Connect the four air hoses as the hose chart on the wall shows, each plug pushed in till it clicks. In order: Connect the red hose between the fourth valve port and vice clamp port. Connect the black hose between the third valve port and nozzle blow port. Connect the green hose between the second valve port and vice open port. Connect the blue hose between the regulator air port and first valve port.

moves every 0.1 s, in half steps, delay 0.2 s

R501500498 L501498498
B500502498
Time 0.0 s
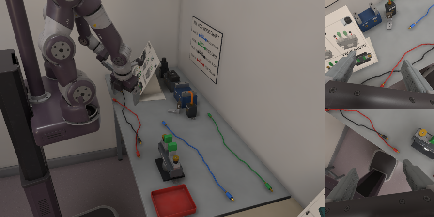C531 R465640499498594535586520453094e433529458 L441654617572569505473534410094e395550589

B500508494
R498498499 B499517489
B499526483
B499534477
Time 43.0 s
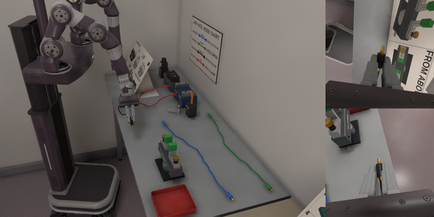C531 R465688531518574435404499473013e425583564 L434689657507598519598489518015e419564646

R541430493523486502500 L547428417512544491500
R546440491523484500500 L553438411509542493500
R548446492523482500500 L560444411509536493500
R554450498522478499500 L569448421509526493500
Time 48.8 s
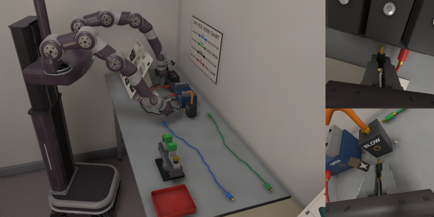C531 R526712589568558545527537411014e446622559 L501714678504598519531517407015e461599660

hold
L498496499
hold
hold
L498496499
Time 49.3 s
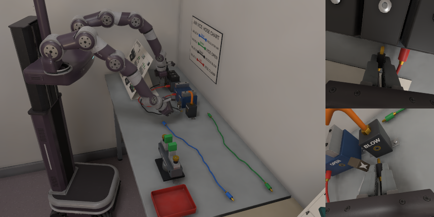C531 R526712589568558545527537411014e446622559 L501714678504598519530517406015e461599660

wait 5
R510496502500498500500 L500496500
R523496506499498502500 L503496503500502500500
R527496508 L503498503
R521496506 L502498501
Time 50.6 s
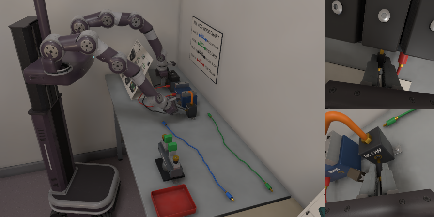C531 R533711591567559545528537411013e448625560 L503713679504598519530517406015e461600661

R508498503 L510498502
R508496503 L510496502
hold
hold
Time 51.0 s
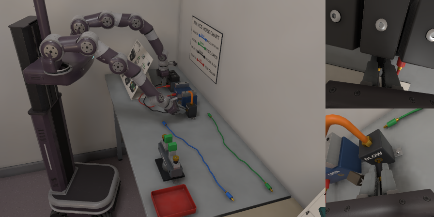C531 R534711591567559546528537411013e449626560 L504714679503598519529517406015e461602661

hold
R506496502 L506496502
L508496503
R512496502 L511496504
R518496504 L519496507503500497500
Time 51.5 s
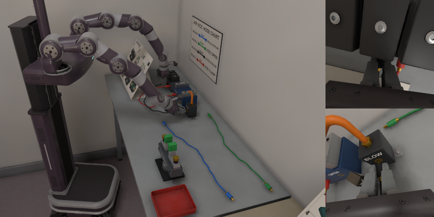C531 R535711591567559546528537411013e449626561 L505714679503598519529517406015e461602661

R521496506506500500500 L524498509507500498500
R525494507515502501500 L526496510513500500500
R529494508516502502500 L531496509516500502500
R531494507515504501500 L533496510517500500500
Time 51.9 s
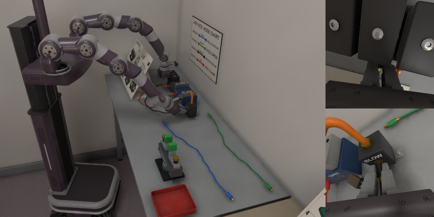C531 R536712591565558549528542413013e451629560 L506714679501597523529522407015e461606659

R529496508509504499500
L523496506504502495500
hold
R519496507501502496500
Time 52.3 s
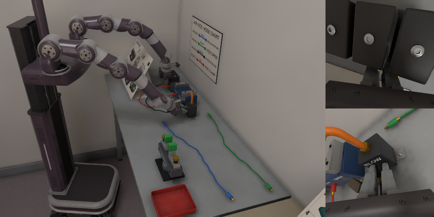C531 R537711592564557552526548416014e451632559 L507714680498595530529529409015e462609657

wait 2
R511498504 L513496505
R504498501 L502498501
R500498500 L498496499
R498500499501502498512 L496496499501500498516
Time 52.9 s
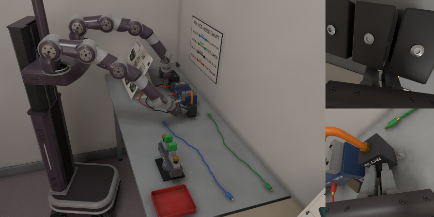C531 R537711592564556553526548417013e451631558 L507714680500595530529529409015e462607657

hold
hold
hold
R494492498
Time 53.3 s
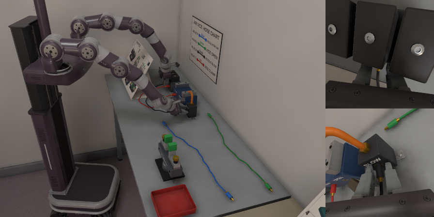C531 R538712592565555552526548416025e451630558 L507714680500595530529529409031e462606657

R493484491 L494486498
R491474484 L491472497
R485458476 L487454495
R479446471 L485444495
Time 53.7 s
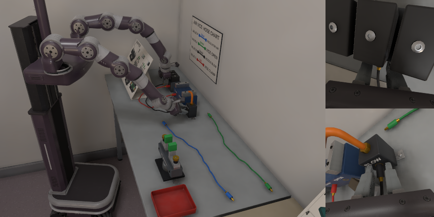C531 R537709590565555552526548416025e451627558 L506711679501595530529529409031e462602656

R482440479 L489440496
R491438490 L492440497
R496426499 L494428498
R496410499 L496410499
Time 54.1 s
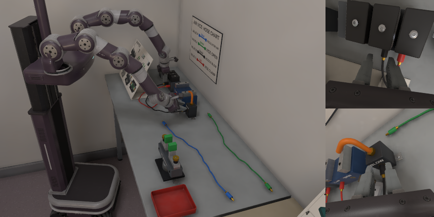C531 R534698586566555552526548416025e451613555 L505700679501595530529529409031e460591656

R494396498 L496398499
R492390497 L494392500
R492388497 L492390499
R494388498 L494390498
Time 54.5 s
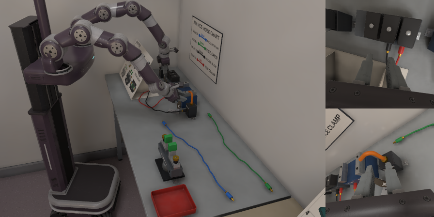C531 R533678586566555552526548416025e450594555 L504680679501595530529529409031e455575655

R492388497 L494390498
R488390498 L488392498
R473394499 L473396499
R453404500 L453406500
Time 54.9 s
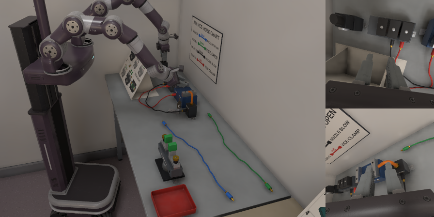C531 R532655585566555552526548416025e444575555 L503658678501595531529529409031e448560655

R429424502 L427426503
R407448505 L407448505
R396466505 L395466507
R394474504 L395474507
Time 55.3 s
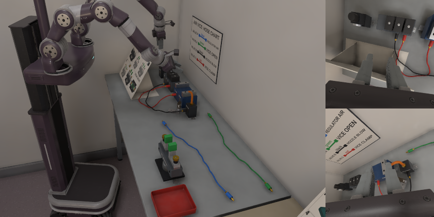C531 R518640586566555552526548416025e432558555 L490643679501595531529529409031e434545654

R407480505 L407480505
R423486506 L422484504
R444490503 L442488502
R461494503499498502500 L461492503
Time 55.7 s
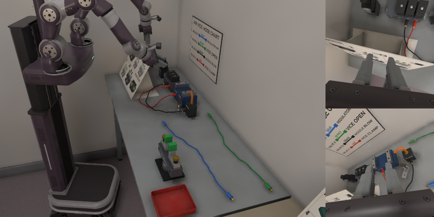C531 R501635587566555552526548416025e418550555 L473639680502595530529529409031e420536654

R478496501 L478496501
hold
hold
hold
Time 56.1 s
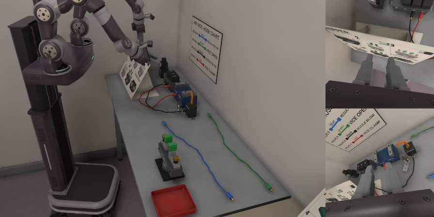C531 R494634587565555552526548416025e415548555 L466637681501595530529529409031e416534654

hold
hold
R496498501 Le503496499
R496498501 L496498499
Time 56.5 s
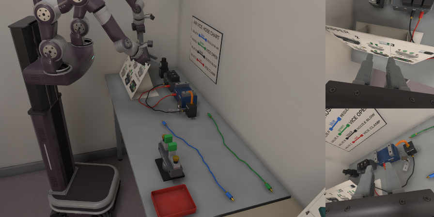C531 R494634587565555552526548416025e415548555 L466637681501595530529529409031e416534654

hold
L496500499
hold
hold
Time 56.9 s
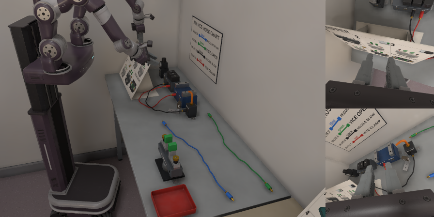C531 R494634587565555552526548416025e415547555 L466637680501595530529529409031e416534654

B501499501
B506494504
B512488508
B518481513
B524475517
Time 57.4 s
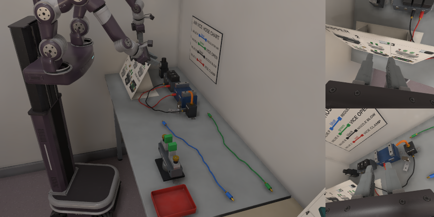C531 R495634587565555552527548416025e417547553 L466637680501595530530529409031e418534652

B531469521
B536464525
B541459528
B544455531
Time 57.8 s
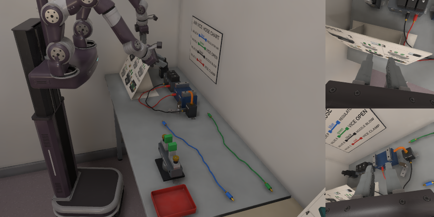C531 R510634581561555557533548419025e432547544 L474637671498595530536529411031e426534642

B548453533
B550451535
B552449535
B552448536
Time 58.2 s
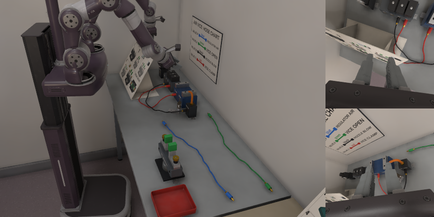C531 R531634574555555563540548422025e456547530 L487637661495595530545529415031e441534628

B551449536
B550450535
B548452533
B545455531
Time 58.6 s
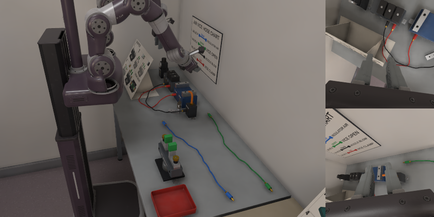C531 R554634569548555568548548427025e483547518 L501637651492595529553529420031e459534613

B541459529
B537463526
B532468522
B526473518
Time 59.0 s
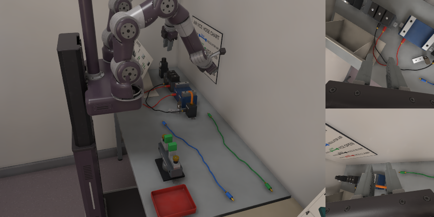C531 R570635567543555571553548431025e506547510 L511637645490595529559529425031e474534603

B520479514
B514486509
B507493505
hold
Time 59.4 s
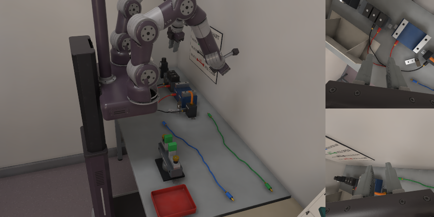C531 R580635566540555573556548433025e519547506 L518637641489595528562529427031e482534598

hold
hold
hold
R503500497
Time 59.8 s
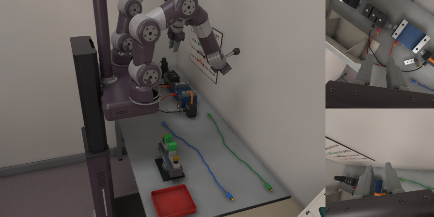C531 R579634567540555573557548433025e519547506 L517637642489595528562529427031e483534598

hold
hold
hold
hold
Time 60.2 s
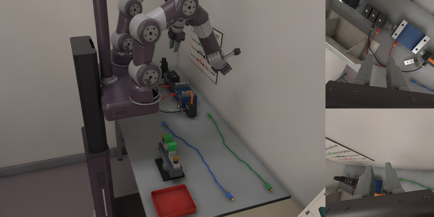C531 R580635567540555573556548433025e520547506 L518637641489595528562529427031e483534598

hold
R496504499491484490500 L514508484499492496500
R492510497482466481500 L532518469500482494500
R490518492473448469500 L549530454500472489500
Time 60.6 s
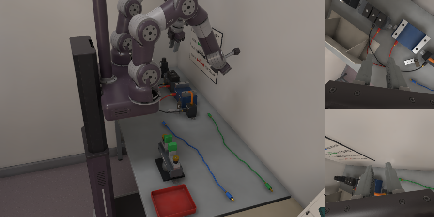C531 R580635567537557574564542435025e520547506 L520639640489596528566528430031e484534598

R485522488469436463500 L561538443499466485500
R484526479466426460500 L566546435497462484500
R482528472464422457503 L567550433497462484503
R484530462464418457500 L566556435497462484500
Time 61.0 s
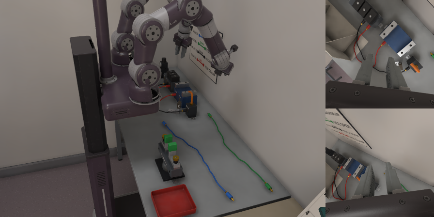C531 R577639565521565573591514462025e525548506 L531646630491596525581522445031e493539596

R487530455466416460500 L565560436495462485500
R493532444467416462500 L563564438494462487500
R493534436468414465500 L562566440496464488500
R499534427469414468500 L562572441496464488500
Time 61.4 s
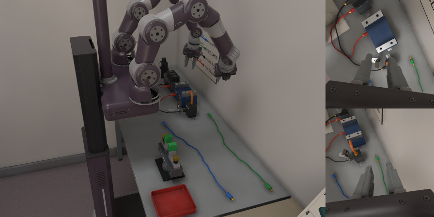C531 R575646556501579562596483521028e530550505 L544659617493598521594513469034e506548593

R503534420470412470500 L559574443496466488500
R506536413471412475503 L556576446495468490500
R510538408472412477500 L553578447495468490500
R516540404471412481500 L553580449495468492500
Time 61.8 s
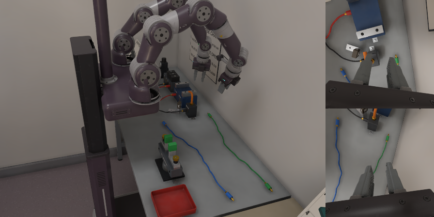C531 R575653540487591540559475577031e535553504 L557674605495598517600507494034e518562589

R521542399470410483500 L552582451495470492500
R528542398471410487500 L549584454495472492500
R534542393471410492500 L545584457495472492500
R539542393470410494500 L536576464496478494500
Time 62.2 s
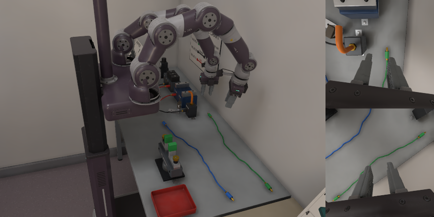C531 R580662519481598511497488599031e541558503 L568691595495599513599503516034e528579584

R543544392469410497503 L527564473498484495500
R549544394467412499500 L517548483498490495500
R553546396465412502500 L512534491497492497500
R558546398464412506500 L506516496499496497500
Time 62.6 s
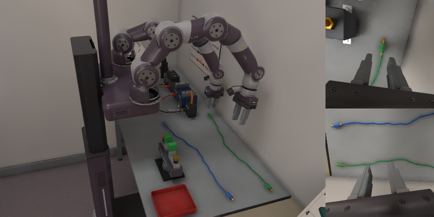C531 R589672496486597480437507578034e548567501 L574706588496599511596501528034e532594581

R561546401462414510500
R566546407462416512500
R567550414461418514500 L497498501
R566560422461422514500
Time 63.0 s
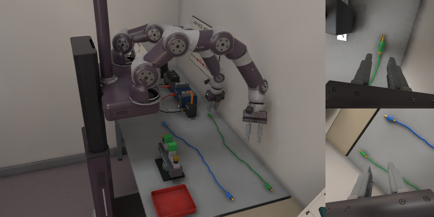C531 R602682475500588453404512524034e555580498 L575708588497599510595500530034e532597581

R560572434464432512500
R540576459474452508500
R520574480484472503500
R506558494492488499500
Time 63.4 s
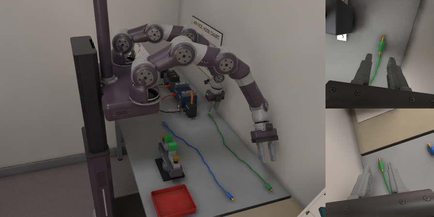C531 R615696461517576438403501475034e560599495 L575708588497599510595500530034e532597581

R501542498
R497520501501498498500
hold
R497498503
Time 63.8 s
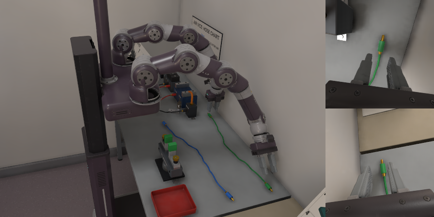C531 R616706460520574436405500470034e561609495 L575708588497599510595500530034e532596581

hold
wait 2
R499498504 L499498504
hold
R499496504 L499498504
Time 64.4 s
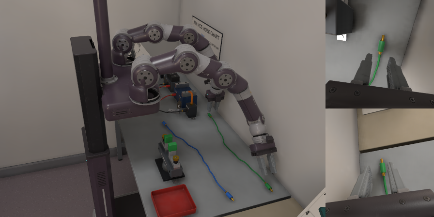C531 R616706460520575437405500470034e561609495 L575708588497599510595500530034e532597581

hold
hold
hold
R496510494 L496514505
R495526490 L495532509
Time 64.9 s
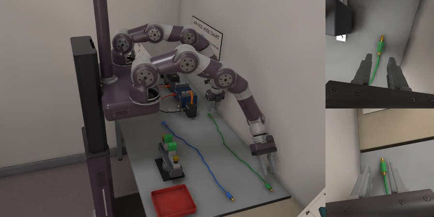C531 R616706460520575437405500470034e561609495 L575708588497599510595500530034e532597581

R497540486498500499500 L493548512
R498546487 L493552512
R498542489 L494548511
R496534492 L495536509
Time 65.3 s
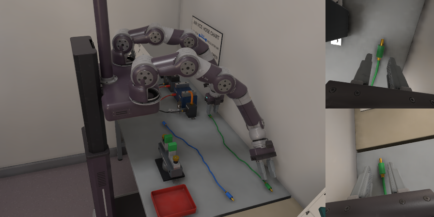C531 R616714458520574436405500470034e560617494 L574717590497599510595500530034e533605582

R498520495 L494522504
R499510497 L495512502
hold
hold
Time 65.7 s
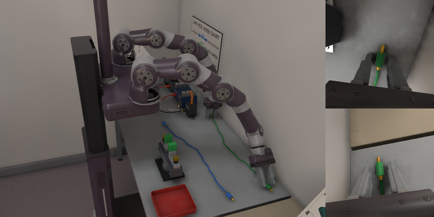C531 R616719456520574436405500470034e560623493 L574722591497599510595500530034e533610583

hold
R497498503500502500466 L497504503500498500467
hold
hold
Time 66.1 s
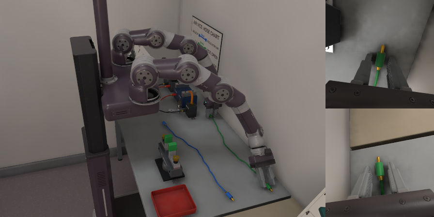C531 R616719456520574436405500470020e560624493 L574722591497599510595500530023e533610583

hold
R499492502 L497500501
R499474502 L497482501
R497450501 L497456501
R496424501 L496422499
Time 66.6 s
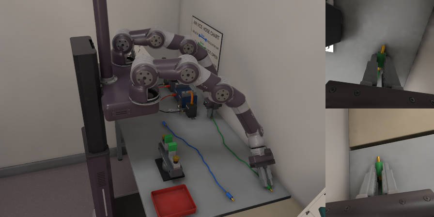C531 R616718456520574436405500470014e560622493 L574721591497599510595500531015e533609583

R493404502500500500500 L496402499
R495392502 L496390499
R495388502 L496386499
R497386501 L498384499
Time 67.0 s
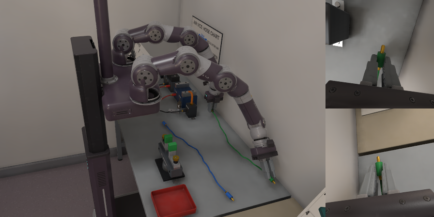C531 R616703457521574436405501469014e560603493 L574706591498599510595499531015e531592583

R497384501 L498384499
R495386502 L496382499
R491386501 L492382497
R480388497 L481386493
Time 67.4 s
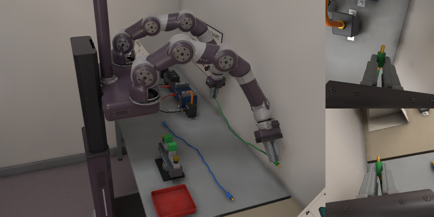C531 R616680457521574436405501469014e557583493 L574683591498599510595499531015e526573582

R464394489 L466394488
R437416479 L438416478
R413440469 L413440469
R397460463 L398460463
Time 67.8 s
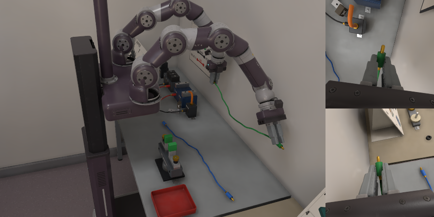C531 R609657455521574436405501469014e548565492 L568659588498599510595499531015e516556581

R395470462 L395470462
R406478466 L405478468
R423484472 L422482474
R443488481 L445488482
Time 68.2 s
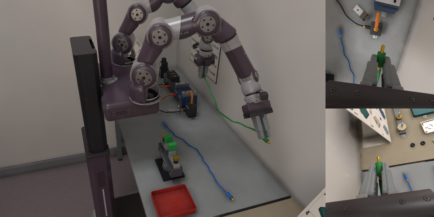C531 R589650448521574436405501469014e534553488 L548652581498599511595499531015e502544577

R460490488 L462492488
R479494494 L479494494
L490496498
hold
